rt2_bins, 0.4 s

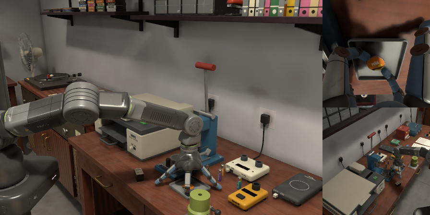R 634 160 3, 1 0 -100, 0 -100 0, 42, tips 0 -29 132, 111 0 133, 0 29 132, -115 0 129. Camera 685 -825 617, -14 94 -30, 99 15 -1

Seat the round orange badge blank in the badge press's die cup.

0 128 128 128 128 128 128 217 128 130 127 125 128 131 128 124 126 131 128 131
